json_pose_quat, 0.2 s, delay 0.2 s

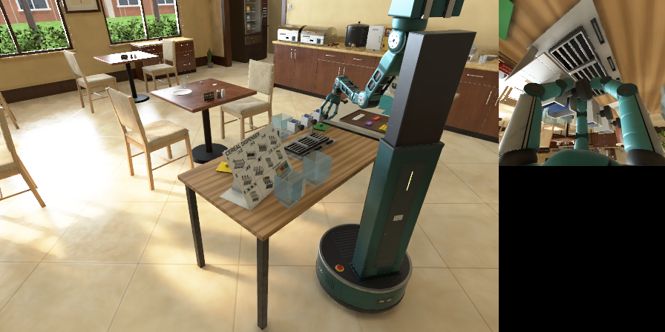R 555 90 926, -2 35 -94, -87 45 18, 32, tips 0 -24 153, 21 12 153, -22 12 153. Base. Camera -1120 879 1613, 85 -14 -51, -18 -98 -2
{"arm": {"position": [0.555, 0.090, 0.926], "rotation": [0.081, -0.500, 0.848, 0.157], "gripper": 0.032, "thumb": [0.000, -0.024, 0.153], "index": [0.021, 0.012, 0.153], "middle": [-0.022, 0.012, 0.153]}, "base": [0.000, 0.000, 0.000]}

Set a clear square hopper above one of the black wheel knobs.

{"arm": {"position": [0.556, 0.081, 0.953], "thumb": [0.000, -0.023, 0.153], "middle": [-0.021, 0.012, 0.152]}}
